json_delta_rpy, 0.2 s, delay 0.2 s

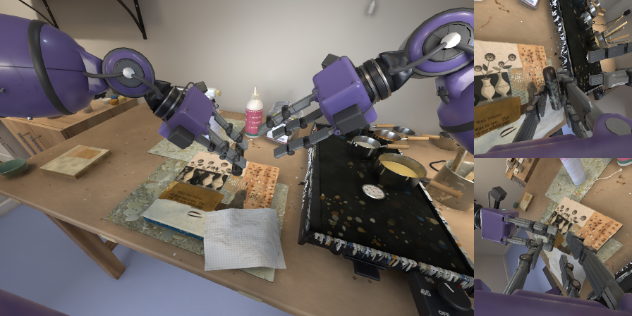R 550 63 238, 0 76 -65, 39 -60 -70, 43. L 535 148 177, 33 -60 -73, -1 -77 64, 25. Camera 207 29 430, 75 26 -61, 33 -95 0

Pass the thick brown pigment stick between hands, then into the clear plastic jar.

{"right": {"position": {"x": -0.2, "y": 2.3, "z": -1.1}, "rotation": {"roll": -0.2, "pitch": -0.1, "yaw": 0.2}}, "left": {"position": {"x": 0.6, "y": 0.1, "z": 0.8}, "rotation": {"roll": -0.1, "pitch": 0.1, "yaw": 0.6}, "grip": 0.15}}
